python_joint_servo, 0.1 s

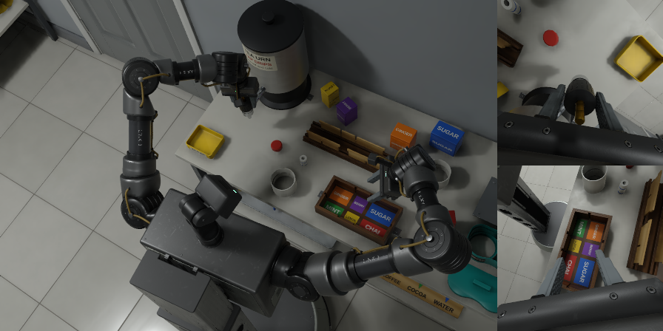R joints -25 128 29 117 -44 55 -132, 397 -311 919, -19 50 -85, 93 36 0, 50. L joints 136 15 -128 96 -62 41 3, 533 171 921, 0 0 -100, -29 96 0, 49. Torso joints 511. Base. Camera -293 -564 2540, 34 34 -88, 44 -88 -17
right.servo_j([-0.442, 2.240, 0.505, 2.048, -0.774, 0.957, -2.311])
right.gripper.move(0.050)
left.servo_j([2.367, 0.267, -2.228, 1.680, -1.089, 0.715, 0.049])
left.gripper.move(0.049)
torso.move(0.511)
base.move(0.000, 0.000, 0.000)

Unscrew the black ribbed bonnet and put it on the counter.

left.servo_j([2.366, 0.268, -2.227, 1.679, -1.089, 0.714, 0.052])
left.gripper.move(0.033)
